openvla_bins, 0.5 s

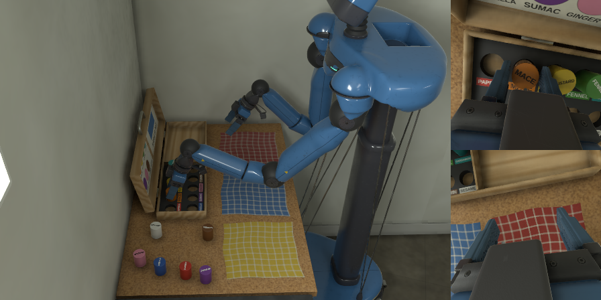R 17 -107 2129, -57 67 48, -3 -60 80, 94. L -214 162 1906, -38 74 55, -3 -60 80, 47. Base. Camera 2154, 1 -80 -60

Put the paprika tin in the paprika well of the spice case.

128 128 128 128 128 128 255 129 111 112 128 128 128 129 128 128 128
